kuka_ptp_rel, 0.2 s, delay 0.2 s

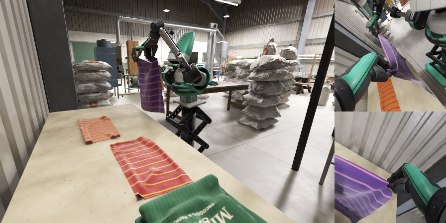R joints 146 68 -83 122 91 -84 59, 419 -181 1286, 33 16 -93, 94 2 34, 0, tips 12 46 123, 22 48 125, 2 47 126, -12 47 122, -28 49 109. L joints 108 43 -45 80 127 -109 -33, 422 176 1281, -1 -14 -99, 9 99 -14, 0, tips 10 -48 122, 21 -50 126, 4 -54 127, -12 -47 122, -27 -49 110. Torso joints 227. Base. Camera 895 1213 1268, -47 -83 -29, -87 49 1

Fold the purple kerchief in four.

R: PTP_REL {A1 -0.12, A2 -0.19, A3 -0.11, A4 -0.16, A5 -0.13, A6 0.10, A7 0.00}
L: PTP_REL {A1 -0.04, A2 -0.07, A3 -0.06, A4 -0.30, A5 -0.09, A6 -0.07, A7 -0.22}
L: GRIP(0.1)
SET_base({forward -14.5, left 25.3, turn_left 0.08})
